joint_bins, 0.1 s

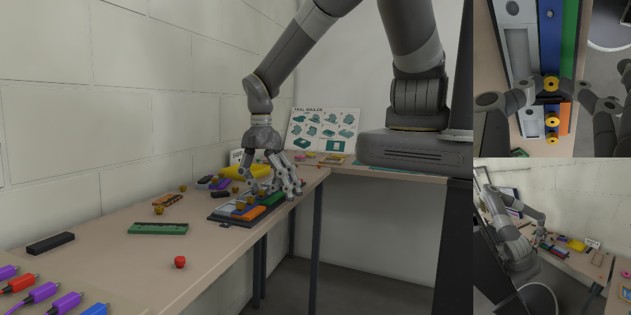R joints -96 52 -69 128 47 65 138, 373 257 853, -5 0 -100, -99 -16 5, 17, tips 0 -22 175, 30 94 176, 0 17 177, -30 94 176. Torso joints 738. Base. Camera -129 963 1085, 64 -75 -17, -76 -65 1

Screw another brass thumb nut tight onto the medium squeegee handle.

128 128 128 128 128 128 128 19 128 122 130 128 128 128 128 138 131 128 128 128 128 128 128 128
